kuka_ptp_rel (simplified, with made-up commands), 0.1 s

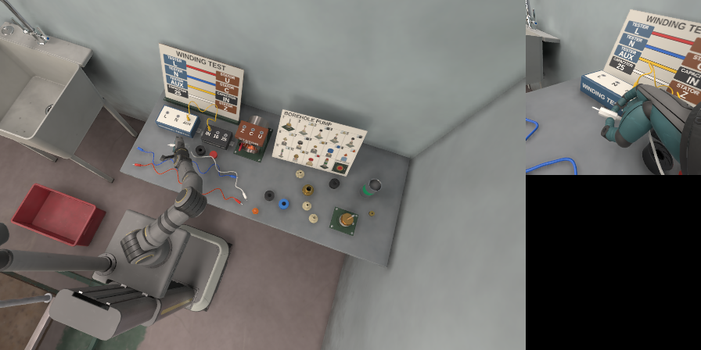R joints 41 63 51 109 -16 -10 -9, 539 154 77, 3 52 -85, 97 18 14, 2, tips 15 28 90, 15 47 91, 5 37 53. Torso joints 596. Base. Camera 127 -429 1416, 30 9 -95, 34 -94 2

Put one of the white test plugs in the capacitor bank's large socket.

PTP_REL {A1 -0.39, A2 -2.46, A3 -0.42, A4 0.08, A5 -0.89, A6 0.31, A7 -1.18}
GRIP(0.0)
